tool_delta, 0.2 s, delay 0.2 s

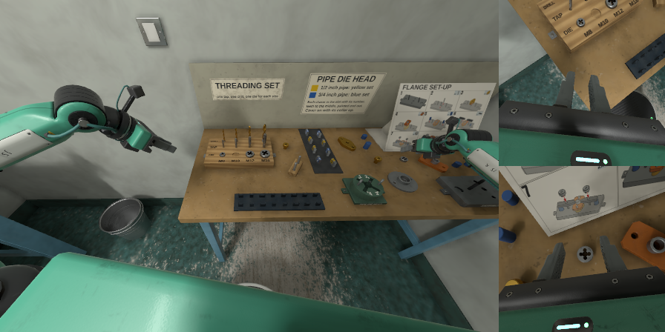R 716 494 548, 12 77 63, 98 0 -19, 52. L -248 336 392, 41 82 41, 71 -1 -70, 22. Base. Head 9 47. Camera 1412, 0 73 68, 100 0 0

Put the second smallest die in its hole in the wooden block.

R482500515 L500500500 B500500500
